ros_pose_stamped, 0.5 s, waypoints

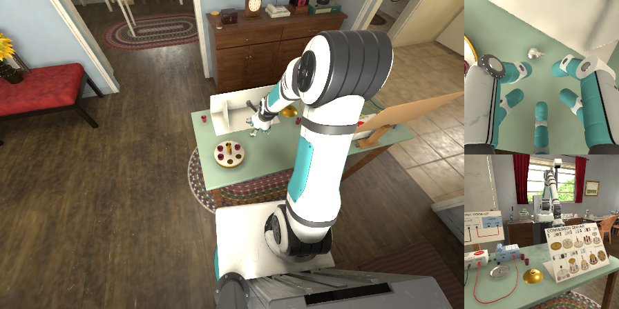R 601 -31 140, 41 -2 -91, -28 -96 -10, 49, tips 0 -33 146, 31 -10 147, 19 27 146, -19 26 147, -31 -10 146. Base. Camera 10 179 837, 52 -6 -85, -12 -99 0
pose: {position: {x: 0.6005, y: -0.0315, z: 0.1404}, orientation: {x: -0.967, y: 0.148, z: -0.207, w: 0.022}}
gripper: {position: 0.0494}
thumb: {thumb_x: 0.0000, thumb_y: -0.0326, thumb_z: 0.1464}
index: {index_x: 0.0314, index_y: -0.0102, index_z: 0.1466}
middle: {middle_x: 0.0194, middle_y: 0.0265, middle_z: 0.1465}
ring: {ring_x: -0.0194, ring_y: 0.0263, ring_z: 0.1467}
little: {little_x: -0.0312, little_y: -0.0102, little_z: 0.1461}
base: {forward: 0.0000, left: 0.0000, turn_left: 0.000}

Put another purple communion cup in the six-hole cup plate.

pose: {position: {x: 0.6643, y: -0.2088, z: 0.1744}, orientation: {x: -0.936, y: 0.249, z: -0.250, w: -0.016}}
gripper: {position: 0.0490}
thumb: {thumb_x: 0.0000, thumb_y: -0.0327, thumb_z: 0.1464}
index: {index_x: 0.0312, index_y: -0.0098, index_z: 0.1466}
middle: {middle_x: 0.0191, middle_y: 0.0261, middle_z: 0.1464}
ring: {ring_x: -0.0195, ring_y: 0.0263, ring_z: 0.1467}
little: {little_x: -0.0313, little_y: -0.0101, little_z: 0.1461}
